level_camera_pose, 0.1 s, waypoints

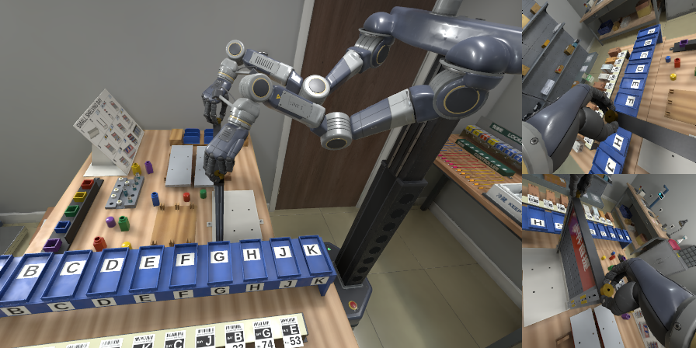R -116 421 849, 0 100 0, -58 0 -82, 19, tips 14 30 124, 24 64 125, 6 65 125, -9 40 59, -21 40 53. L -69 421 534, 0 100 1, 58 -1 82, 19, tips 16 -29 124, 24 -64 125, 6 -64 125, -10 -41 58, -22 -41 53. Base. Camera 1610, 6 61 79, 100 -10 0
R471605462500600500442500418019t500500500i500500500m500500500r500500500l500500500 L483605384500600501558499582019t500500500i500500500m500500500r500500500l500500500 B500500500

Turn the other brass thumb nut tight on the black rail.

R471605462501600501401501487004t503516495i498492498m500492497r500501498l500501498 L482605383500600500599500513006t500486496i498508498m500507497r500499498l500500499
